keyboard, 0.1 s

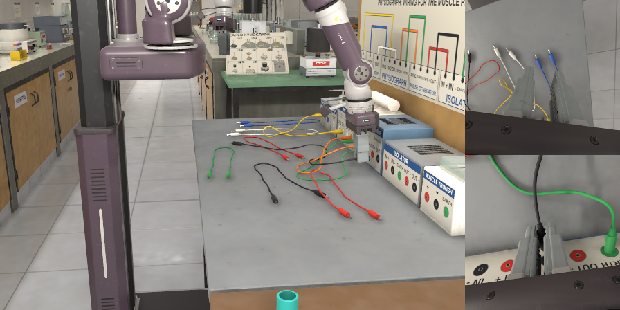R 335 388 1332, 10 99 2, -10 -1 100, 11. L -32 169 1972, 0 98 -19, 34 17 92, 24. Base. Camera 1217, 0 28 96, 100 1 0

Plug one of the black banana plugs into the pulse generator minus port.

R> d2 x11
